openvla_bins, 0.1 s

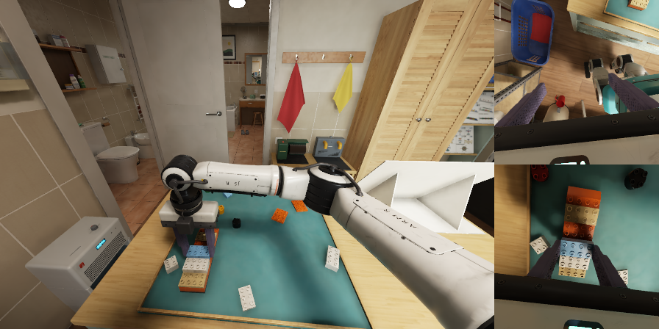R -136 244 467, 1 88 48, 100 2 -4, 62. L -330 172 52, 0 88 48, 94 -16 29, 128. Base. Head -20 29. Camera 500, 0 -88 -48

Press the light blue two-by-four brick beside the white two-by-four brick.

128 129 128 128 128 128 98 128 128 128 128 128 128 255 128 128 128 128 128
